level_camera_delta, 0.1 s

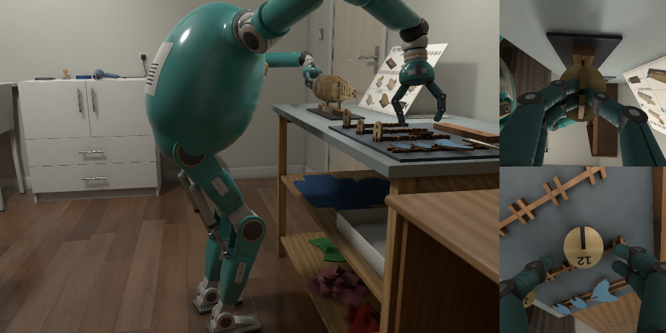R 453 154 1149, 5 96 -26, 96 -11 -24, 73, tips 0 -45 145, 12 44 147, -12 44 147. L 297 112 1896, 13 46 -88, 99 -1 15, 0, tips 0 8 145, 12 -9 146, -12 -9 146. Base. Camera 1017, 0 24 97, 100 1 0

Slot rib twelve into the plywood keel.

R501503499500500500501t500500500i500500500m500501500 L500500500t500480489i500516492m500517492 B500500500
